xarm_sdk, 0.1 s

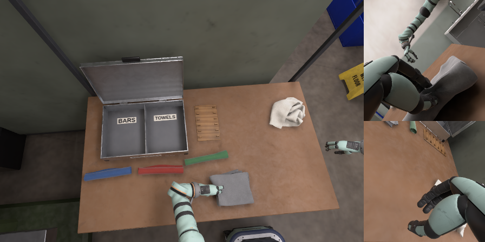R 629 -198 962, 0 0 -100, 50 86 0, 25, tips 13 21 105, 18 58 105, 3 58 105. L 507 330 898, 2 -57 -82, -2 82 -57, 7, tips 12 -28 104, 18 -47 106, 3 -48 106. Base. Camera 490 501 1891, 34 -3 -94, -9 -100 0
right.set_servo_cartesian([629.0, -198.2, 962.5, 179.8, 0.0, 149.8])
right.set_gripper_position(258)
right.move_thumb(12.8, 20.7, 104.7)
right.move_index(17.5, 58.0, 105.4)
right.move_middle(3.2, 57.6, 105.4)
left.set_servo_cartesian([506.5, 329.9, 898.3, -145.1, 0.0, -178.4])
left.set_gripper_position(72)
left.move_thumb(12.1, -27.6, 104.4)
left.move_index(17.7, -46.5, 105.9)
left.move_middle(3.2, -47.5, 106.5)
base.move(0.0, 0.0, 0.0)

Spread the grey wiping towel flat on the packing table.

right.set_servo_cartesian([629.2, -198.3, 962.2, 179.8, -0.1, 149.8])
right.move_thumb(12.8, 20.8, 104.7)
right.move_index(17.7, 58.5, 105.1)
right.move_middle(3.2, 57.9, 105.9)
left.set_servo_cartesian([506.4, 346.0, 891.4, -145.0, 0.0, -178.3])
left.set_gripper_position(0)
left.move_thumb(14.4, -42.1, 99.8)
left.move_index(16.8, -35.1, 101.1)
left.move_middle(3.6, -40.9, 103.2)
base.move(0.0, -0.1, 0.0)
